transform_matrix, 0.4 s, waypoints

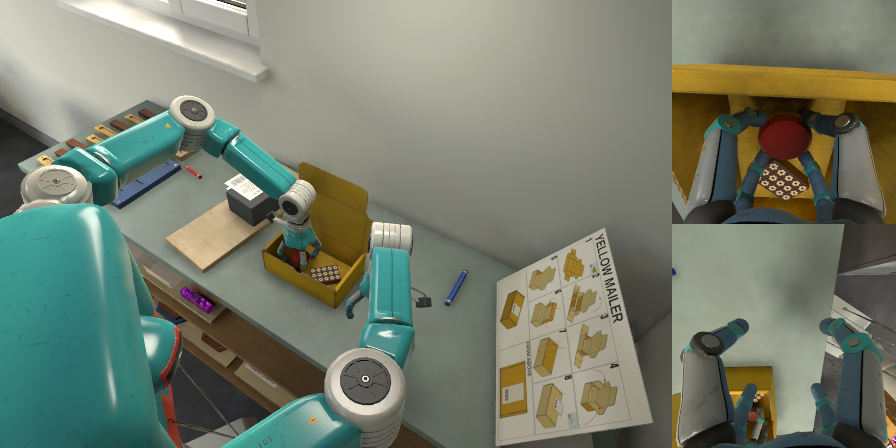R 534 -11 953, 0 0 -100, -96 27 0, 99, tips 0 -56 123, 57 0 124, 0 56 123, -56 0 123. L 476 282 831, 0 0 -100, 19 98 0, 50, tips 0 34 123, 32 0 123, 0 -30 122, -31 0 123. Base. Camera 228 -388 1699, 32 62 -72, 90 -44 3
right matrix: -0.266 -0.964 0.002 0.534 -0.964 0.266 -0.002 -0.011 0.001 -0.002 -1.000 0.953; gripper: 0.099; thumb: 0.000 -0.056 0.123; index: 0.057 0.000 0.124; middle: 0.000 0.056 0.123; ring: -0.056 0.000 0.123
left matrix: -0.981 0.193 -0.002 0.476 0.193 0.981 0.000 0.282 0.002 0.000 -1.000 0.831; gripper: 0.050; thumb: 0.000 0.034 0.123; index: 0.032 0.000 0.123; middle: 0.000 -0.030 0.122; ring: -0.031 0.000 0.123
base: 0.000 0.000 0.000

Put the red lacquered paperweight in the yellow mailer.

right matrix: -0.266 -0.964 0.002 0.534 -0.964 0.266 -0.002 -0.011 0.001 -0.003 -1.000 0.953; gripper: 0.100; index: 0.057 0.000 0.123; middle: 0.000 0.057 0.123
left matrix: -0.981 0.193 0.001 0.476 0.193 0.981 0.000 0.282 -0.001 0.000 -1.000 0.816; gripper: 0.035; thumb: 0.000 0.018 0.117; index: 0.006 0.003 0.112; middle: 0.002 -0.011 0.115; ring: -0.006 0.003 0.112
base: 0.000 0.000 0.001
